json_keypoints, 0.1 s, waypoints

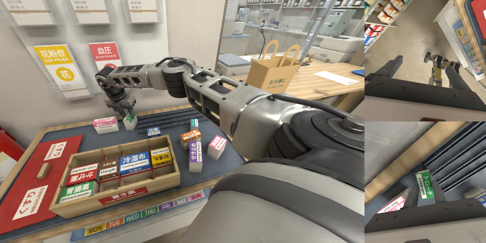R 631 -242 73, 12 -16 -98, -80 -60 0, 33. L 289 350 196, 0 0 -100, 17 -99 0, 110. Base. Head -46 41. Camera 99 -61 466, 53 -55 -65, -72 -69 0
{"right": {"points": [616.2, -222.1, 190.8, 652.1, -225.8, 73.3, 609.3, -257.6, 73.3]}, "left": {"points": [289.2, 349.3, 315.8, 300.2, 285.5, 195.6, 277.8, 413.6, 195.9]}, "base": [0.0, 0.0, 0.000], "head": [-0.804, 0.710]}

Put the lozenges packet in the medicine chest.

{"right": {"points": [616.8, -222.7, 191.5, 650.1, -227.1, 73.7, 610.8, -256.7, 74.0]}, "left": {"points": [289.4, 349.1, 315.8, 300.4, 285.4, 195.6, 278.0, 413.4, 195.9]}, "head": [-0.797, 0.709]}
